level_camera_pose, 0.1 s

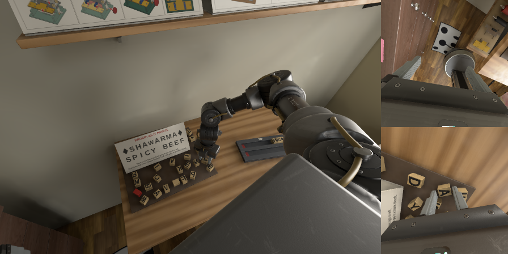R 73 704 435, -1 100 0, 87 1 -50, 38. L -483 539 9, 0 100 0, 82 0 57, 110. Base. Head -35 47. Camera 743, 0 73 68, 100 0 0
R518676359499600500587501450038 L379635252500600500582500557110 B500500500 E500500

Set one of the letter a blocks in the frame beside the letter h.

R519678359499600500587500451038
